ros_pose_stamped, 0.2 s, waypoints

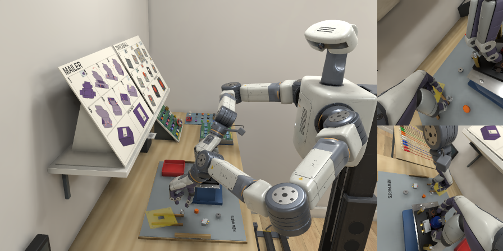R 470 19 974, 0 0 -100, 70 71 0, 43, tips 14 18 124, 24 76 125, 6 76 125, -10 40 66, -22 39 59. L 553 165 913, 0 0 -100, -94 34 0, 13, tips 15 -27 124, 15 -66 125, 7 -44 74, -10 -40 66, -21 -39 60. Base. Camera 471 1118 1579, 6 -93 -36, -100 -8 2
right_pose: {position: {x: 0.4698, y: 0.0193, z: 0.9735}, orientation: {x: 0.380, y: 0.925, z: 0.000, w: 0.001}}
right_gripper: {position: 0.0433}
right_thumb: {thumb_x: 0.0145, thumb_y: 0.0175, thumb_z: 0.1242}
right_index: {index_x: 0.0238, index_y: 0.0761, index_z: 0.1249}
right_middle: {middle_x: 0.0065, middle_y: 0.0757, middle_z: 0.1249}
right_ring: {ring_x: -0.0100, ring_y: 0.0401, ring_z: 0.0658}
right_little: {little_x: -0.0218, little_y: 0.0395, little_z: 0.0592}
left_pose: {position: {x: 0.5533, y: 0.1649, z: 0.9134}, orientation: {x: 0.573, y: -0.820, z: 0.001, w: 0.002}}
left_gripper: {position: 0.0127}
left_thumb: {thumb_x: 0.0149, thumb_y: -0.0273, thumb_z: 0.1243}
left_index: {index_x: 0.0149, index_y: -0.0664, index_z: 0.1254}
left_middle: {middle_x: 0.0067, middle_y: -0.0436, middle_z: 0.0741}
left_ring: {ring_x: -0.0100, ring_y: -0.0402, ring_z: 0.0660}
left_little: {little_x: -0.0211, little_y: -0.0393, little_z: 0.0596}
base: {forward: 0.0000, left: 0.0000, turn_left: 0.000}

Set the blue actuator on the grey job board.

right_pose: {position: {x: 0.4697, y: 0.0193, z: 0.9736}, orientation: {x: 0.380, y: 0.925, z: 0.000, w: 0.001}}
right_gripper: {position: 0.0361}
right_thumb: {thumb_x: 0.0155, thumb_y: 0.0225, thumb_z: 0.1243}
right_index: {index_x: 0.0238, index_y: 0.0726, index_z: 0.1249}
right_middle: {middle_x: 0.0065, middle_y: 0.0722, middle_z: 0.1249}
right_ring: {ring_x: -0.0100, ring_y: 0.0401, ring_z: 0.0659}
right_little: {little_x: -0.0216, little_y: 0.0395, little_z: 0.0592}
left_pose: {position: {x: 0.5528, y: 0.1651, z: 0.9054}, orientation: {x: 0.573, y: -0.820, z: 0.000, w: 0.001}}
left_gripper: {position: 0.0121}
left_thumb: {thumb_x: 0.0150, thumb_y: -0.0270, thumb_z: 0.1243}
left_index: {index_x: 0.0148, index_y: -0.0661, index_z: 0.1253}
left_middle: {middle_x: 0.0066, middle_y: -0.0433, middle_z: 0.0739}
left_ring: {ring_x: -0.0101, ring_y: -0.0402, ring_z: 0.0658}
left_little: {little_x: -0.0211, little_y: -0.0394, little_z: 0.0590}
